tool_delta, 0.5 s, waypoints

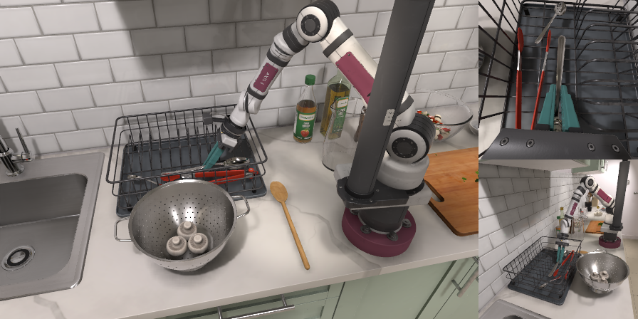R -103 645 769, -52 85 -7, -14 0 99, 9. Camera 1600, -1 63 78, 100 1 0

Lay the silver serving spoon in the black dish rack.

R502500495500500500514
